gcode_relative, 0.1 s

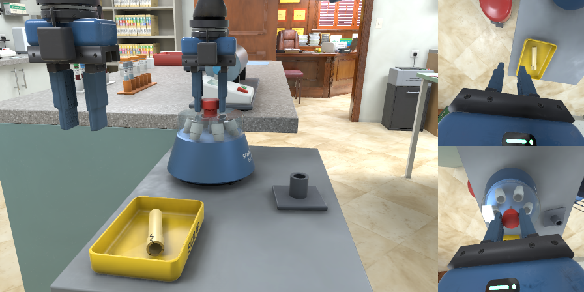R 608 44 140, 0 -1 -100, -95 -31 0, 35. L 679 295 163, 0 0 -100, -97 -23 0, 31. Base. Camera 345 634 271, 37 -88 -31, -92 -38 0

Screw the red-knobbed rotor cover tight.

T1 G91 G1 X-0.1 Y0.1 Z0.0 A-0.2 B-0.3 C-13.3 S0.0
